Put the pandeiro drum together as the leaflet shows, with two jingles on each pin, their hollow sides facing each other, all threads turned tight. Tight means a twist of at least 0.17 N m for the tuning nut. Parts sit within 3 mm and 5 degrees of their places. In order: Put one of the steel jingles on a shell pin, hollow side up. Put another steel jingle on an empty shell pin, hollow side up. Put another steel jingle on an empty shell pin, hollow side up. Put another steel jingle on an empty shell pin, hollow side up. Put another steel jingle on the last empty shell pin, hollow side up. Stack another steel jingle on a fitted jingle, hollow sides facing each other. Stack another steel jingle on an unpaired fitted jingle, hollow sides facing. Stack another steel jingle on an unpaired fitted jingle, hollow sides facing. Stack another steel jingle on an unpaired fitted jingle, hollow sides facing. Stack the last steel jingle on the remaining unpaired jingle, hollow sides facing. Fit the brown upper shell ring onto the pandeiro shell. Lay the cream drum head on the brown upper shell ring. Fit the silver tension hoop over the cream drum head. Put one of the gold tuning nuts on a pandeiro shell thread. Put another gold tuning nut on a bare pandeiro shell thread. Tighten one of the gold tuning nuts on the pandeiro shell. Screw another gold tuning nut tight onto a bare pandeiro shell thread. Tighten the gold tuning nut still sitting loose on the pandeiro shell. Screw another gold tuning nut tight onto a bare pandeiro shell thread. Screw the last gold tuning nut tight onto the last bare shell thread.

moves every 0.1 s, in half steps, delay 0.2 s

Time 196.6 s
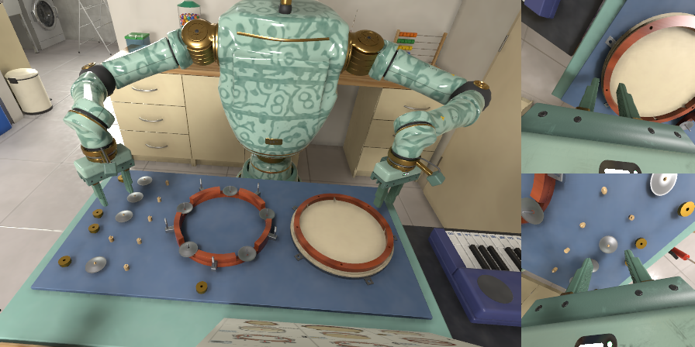C538 R416629385500600500435500424056e389579452 L588629390500600500408500462032e645572435

R500542500
R502560500
R502566500
R500558502500500500500
R500544502
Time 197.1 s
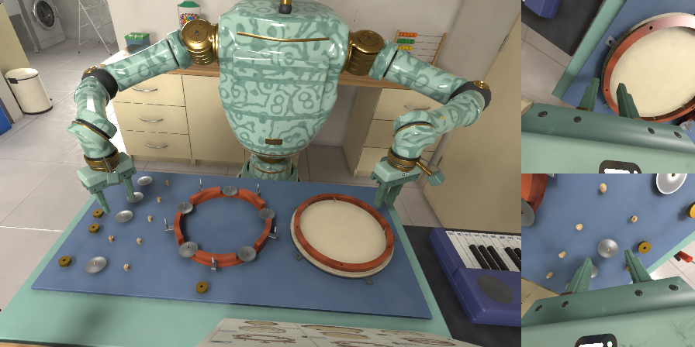C538 R416636385500600500435500424056e390582452 L588629390500600500407500462032e645572435

R500522500
R500508500
hold
hold
hold
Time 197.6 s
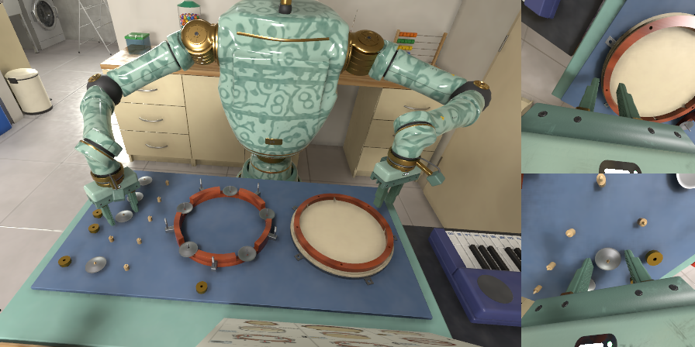C538 R416646385500600500435500424056e391586453 L588629390500600500407500462032e645572435

R500498500500500500460
R500498500500500500460
R500498502500500500460
R500500502500500500490
R500500502500500500490
R500498500500500500490
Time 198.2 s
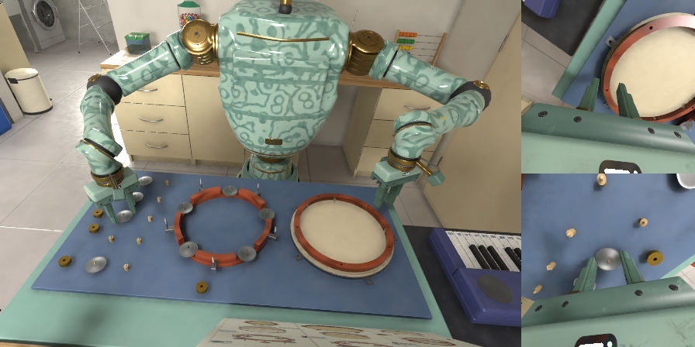C538 R416646385500600500435500424041e391586453 L588629390500600500407500462032e645572435

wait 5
R500478502
R502452502
R506424501500504500500
R518416503500508500500
R551438510500522500500
